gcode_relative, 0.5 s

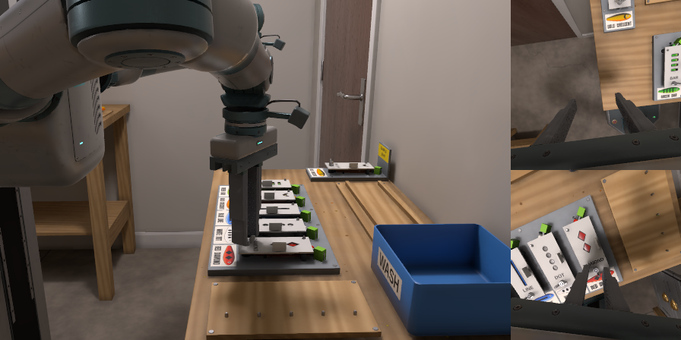R 437 -230 44, 0 0 -100, -51 -86 0, 27. L 449 324 135, 0 0 -100, 2 -100 0, 80. Base. Camera 427 -909 350, 4 96 -28, 100 -4 0

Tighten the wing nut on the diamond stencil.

T1 G91 G1 X0.5 Y0.1 Z-0.7 A-0.1 B-0.3 C0.0 S14.0
